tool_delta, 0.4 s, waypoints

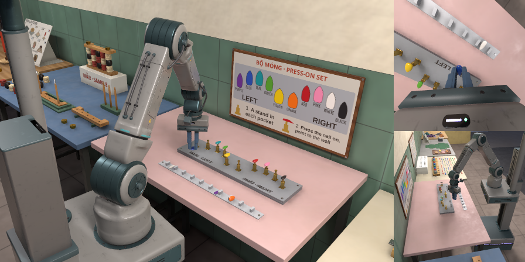R -12 683 1229, 0 100 0, -99 0 11, 12. Base. Camera 1581, 0 45 89, 100 -1 0

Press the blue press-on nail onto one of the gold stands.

R443470489501499544488 B500500500
